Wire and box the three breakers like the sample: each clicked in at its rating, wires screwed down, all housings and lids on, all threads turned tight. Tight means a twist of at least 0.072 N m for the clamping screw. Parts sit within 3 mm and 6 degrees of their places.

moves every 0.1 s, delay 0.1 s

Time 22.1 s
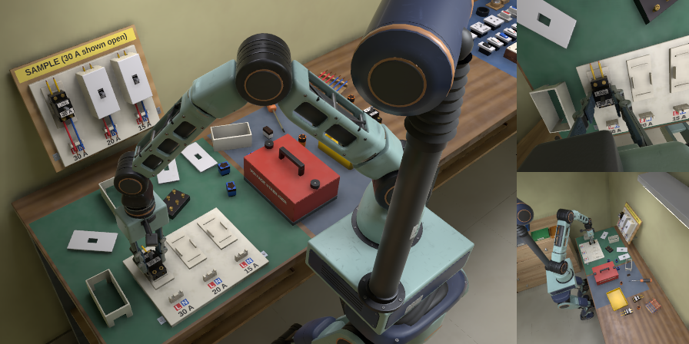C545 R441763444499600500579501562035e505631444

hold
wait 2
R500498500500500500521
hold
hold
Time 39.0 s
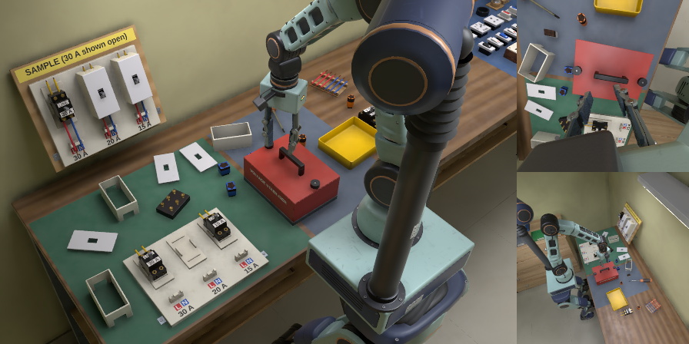C545 R519733514499600500586501449050e555605458

R543501543500536499500
R544500544500536499500
R544500544501536499500
R544500544501536499500
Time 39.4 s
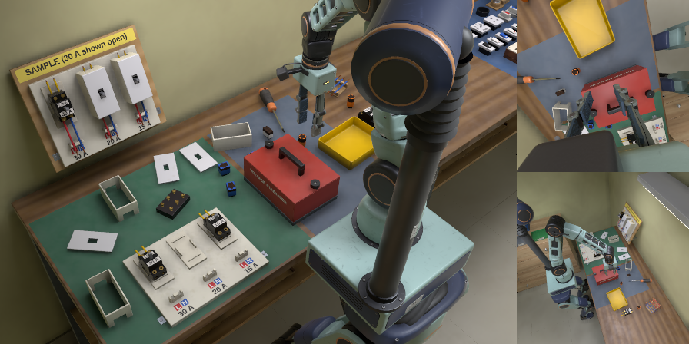C545 R541733535499600499540500408050e553608468

R543500543501536499500
R543500543501536499500
R543501543501536499500
R544503544501536499500
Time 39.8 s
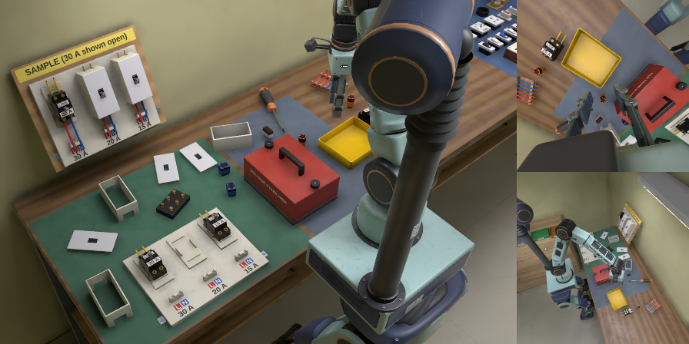C545 R559733554500600500487499401050e550614482

R544507544500536500500
R544512544501535500500
R542517542501534499500
R537522537501531499500
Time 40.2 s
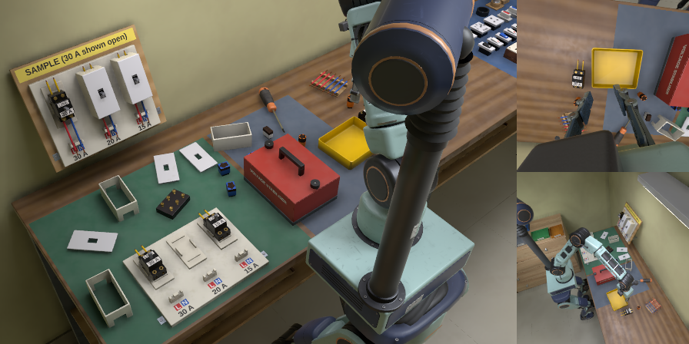C545 R576736571499600499443499418050e551622496

R530527530501525500500
R521528521501517500500
R512525512501510499500
R504518505
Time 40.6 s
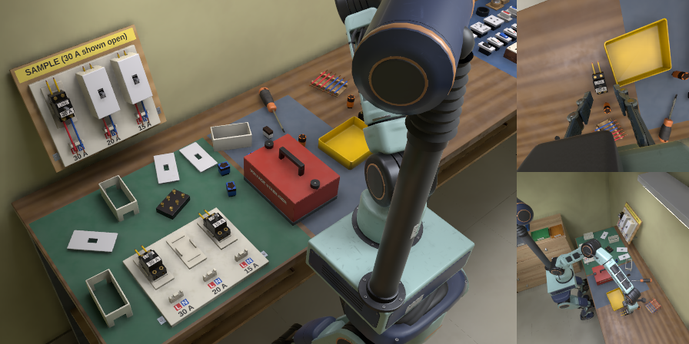C545 R588749583500600499418499442050e554639513

R500512501
R499506500501500500500
hold
hold
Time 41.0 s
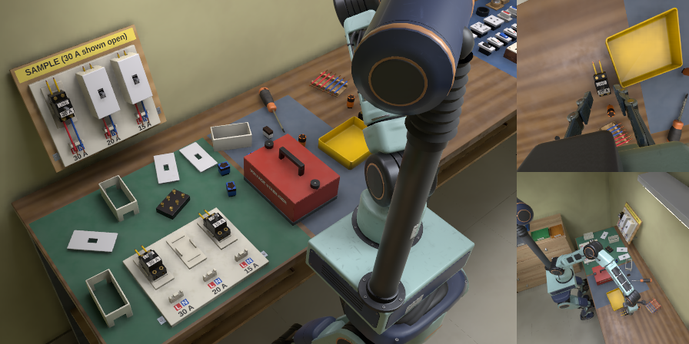C545 R588752583500600500418500443050e554640514

hold
hold
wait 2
R500506500
R500514500
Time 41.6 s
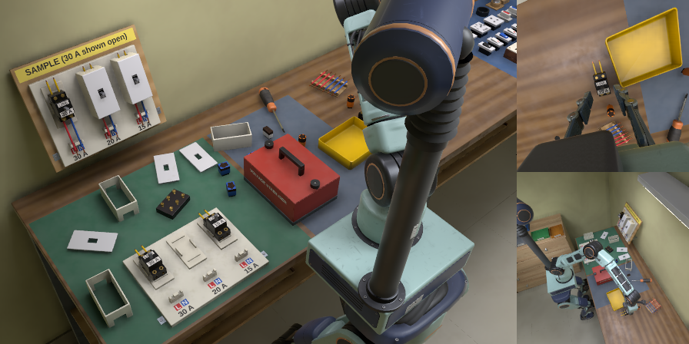C545 R588753583500600500418500443050e554640514

R501523501
R501528501
R500526500
R500520500
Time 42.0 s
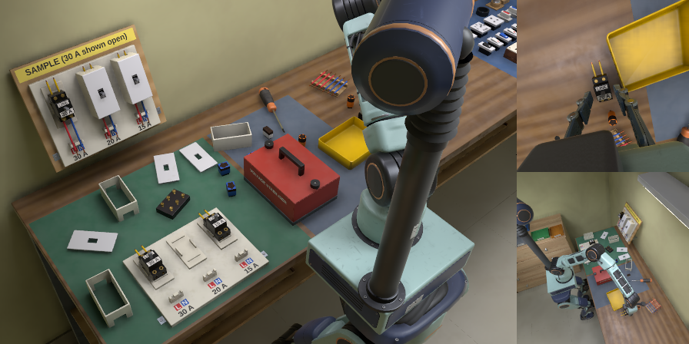C545 R588764583500600500418500443050e555646518

R500512500
R500507500
R500503500
hold
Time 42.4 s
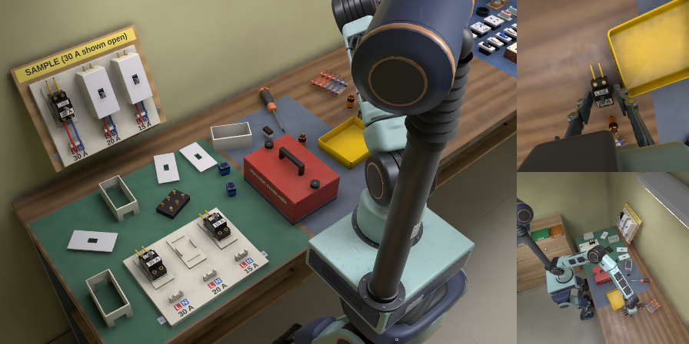C545 R589767583500600500418500443050e555648519

hold
R500500500500500500460
R500500500500500500460
R500500500500500500460
R500500500500500500461
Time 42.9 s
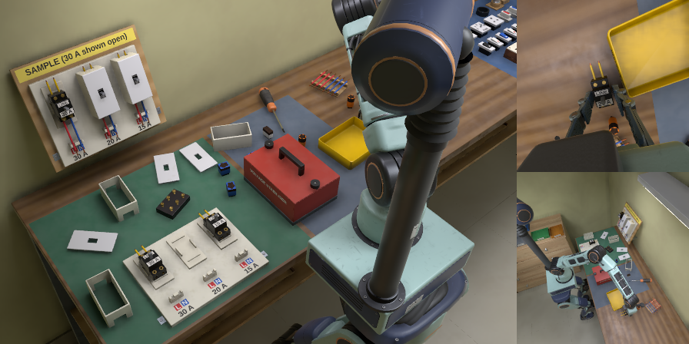C545 R589767583500600500418500443035e555648519

hold
hold
hold
hold
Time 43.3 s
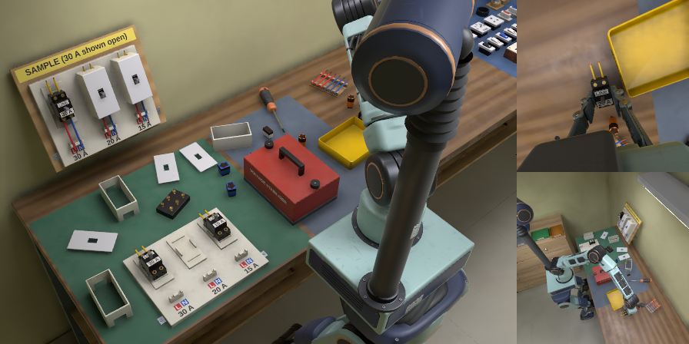C545 R589767583500600500418500443035e555648519

R500497500
R500493500
R500485500
R499478499
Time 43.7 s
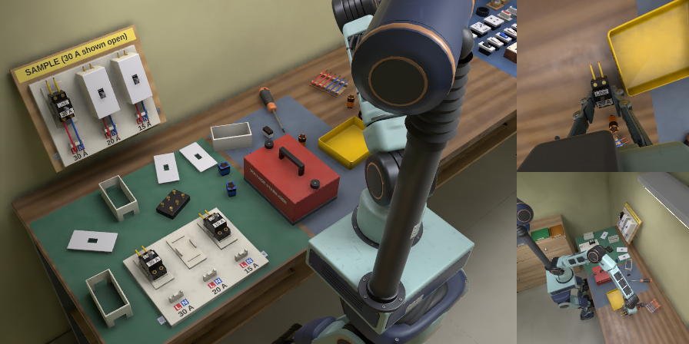C545 R589764583500600500418500443035e555646518

R497469497
R494463495
R487461490
R480464485
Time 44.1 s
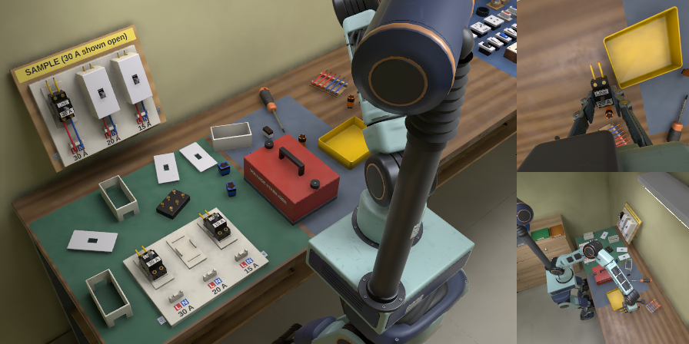C545 R587752581500600500418500443035e553640514

R476470482
R477478481
R482486485
R489492491
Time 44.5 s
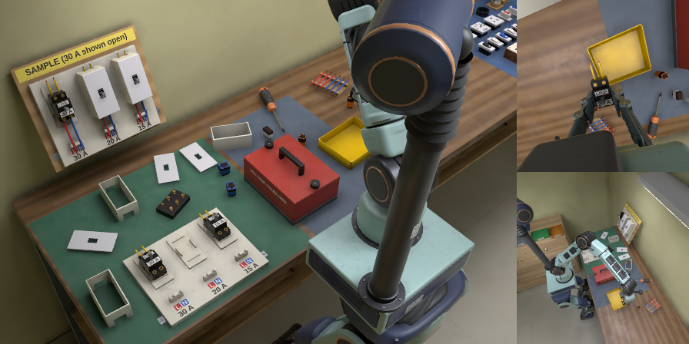C545 R577740574500600500418500443035e548629503

R495496496
hold
hold
hold
B499498500
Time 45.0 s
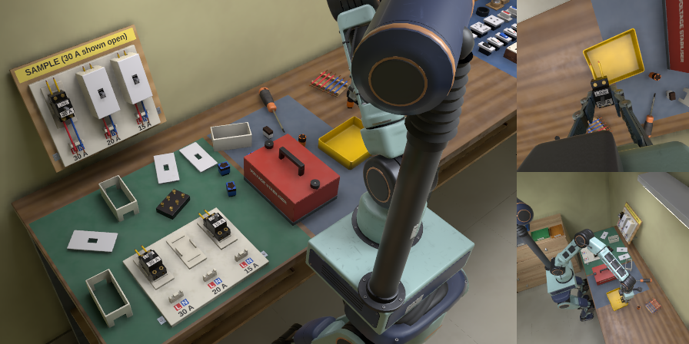C545 R575738572500600500418500443035e547627500

B496493500
B492486500
R501500500 B489479500
B486473500
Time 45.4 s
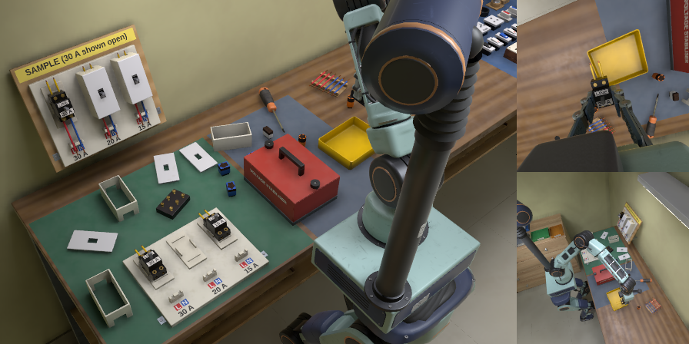C545 R579738573500600500418500443035e550627501

B483469500
B482467500
B482467500
B483469500
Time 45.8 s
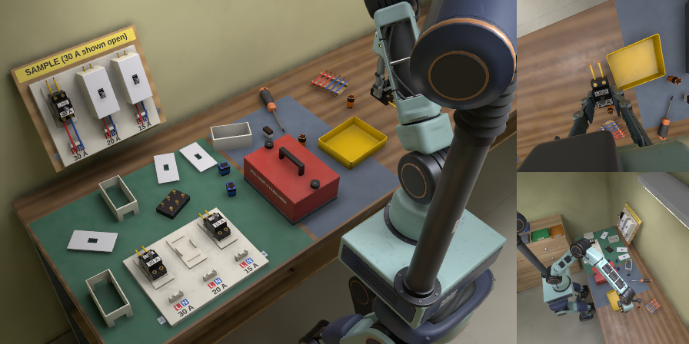C545 R597738576500600500418500443035e568627504

B484472500
B487476500
B490482500
B494489500
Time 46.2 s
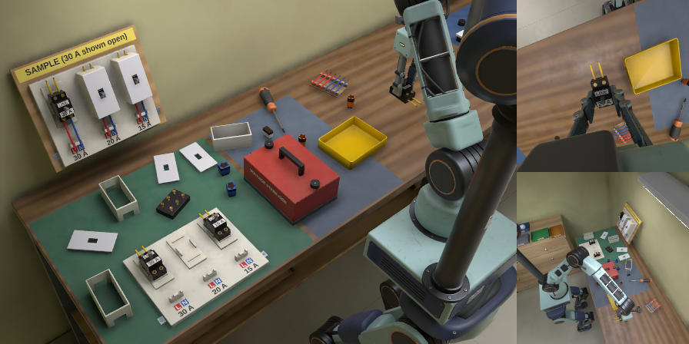C545 R608738578500600500418500443035e579627505

hold
hold
R498499499 B500500500
R495497495500497500500
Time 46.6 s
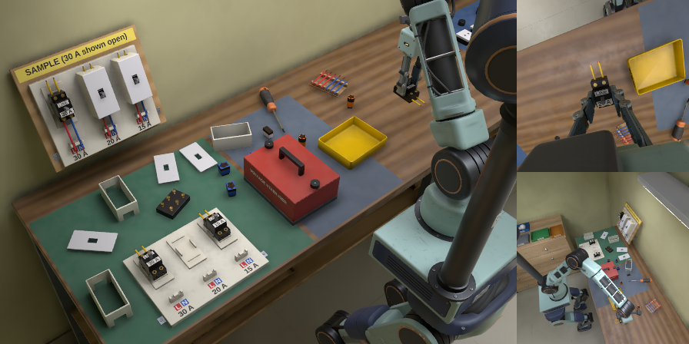C545 R609738578500600500418500443035e582627506

R489493490500492500500
R476488481500485500500
R464483473500479500500
R455482465500473500500
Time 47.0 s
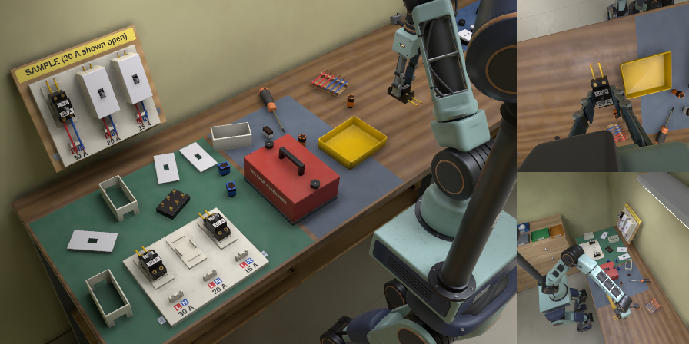C545 R600734570500600501432500427035e580620496

R451484461499470500500
R447489458499468500500
R446494457499468500500
R445497457499467500500
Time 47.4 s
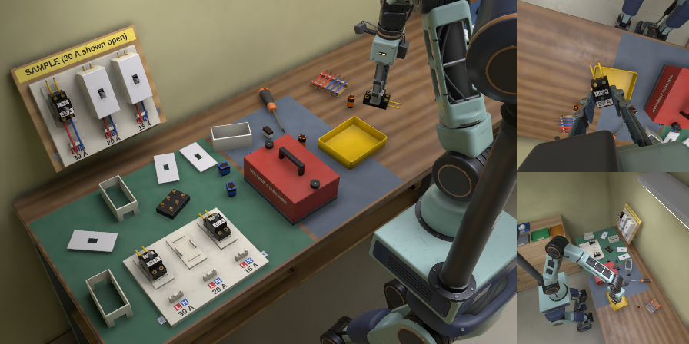C545 R578729552500600501472501404035e581611478

R445499457499467500500
R446500457499467501500
R446500457499467501500
R445500456499466500500
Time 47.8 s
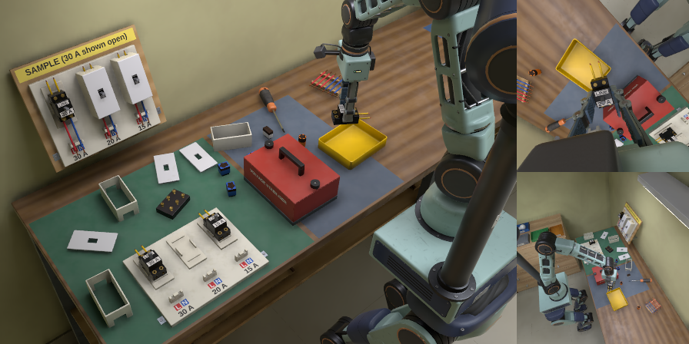C545 R554728533500600501522500402035e582607468

R444500457499466500500
R444500456499467501500
R445499456499467501500
R445499457499467501500
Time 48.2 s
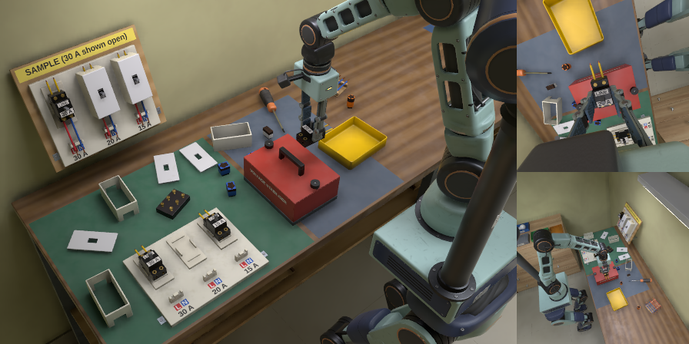C545 R530728514501600500567500425035e579607463

R444500457499467501500
R446501458499467501500
R446500458500467501500
R445500457500467501500
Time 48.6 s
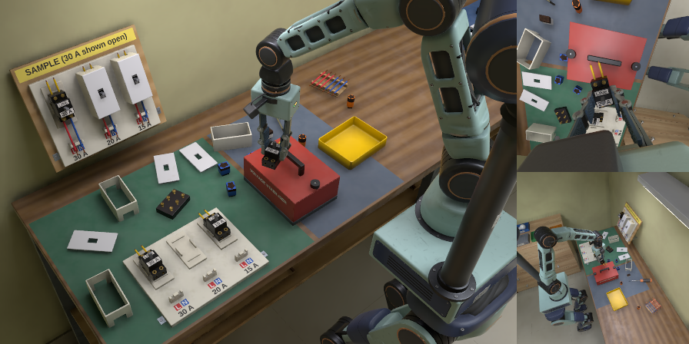C545 R509728498501600500592499461035e573609461

R445500457500467500500
R445502457499467500500
R446505458499467501500
R447510459499468501500
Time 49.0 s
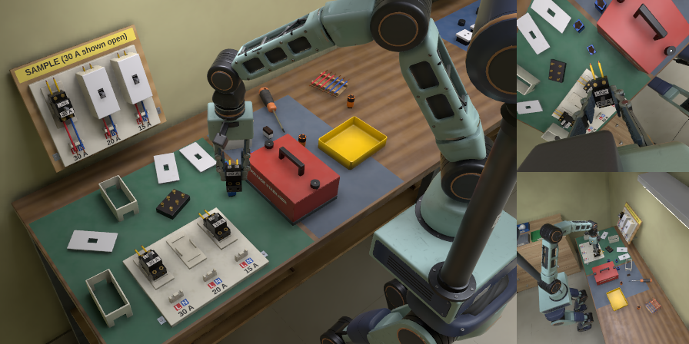C545 R482729477501600500599499517035e557617458

R449516460500469501500
R455523464500473501500
R462528471499478502500
R475532481499485502500
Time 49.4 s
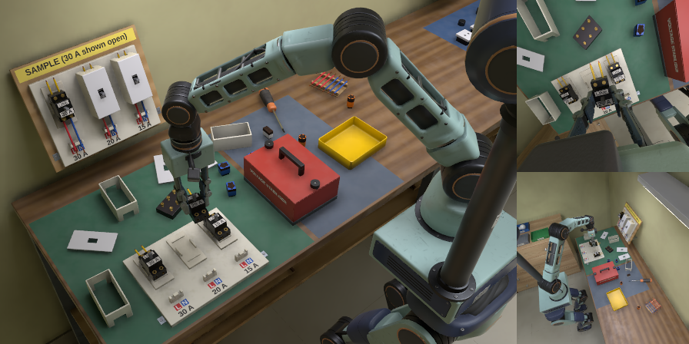C545 R465737462501600500585499552035e544627456

R486535490500491501500
R494534495500496501500
R498530499
R500521502
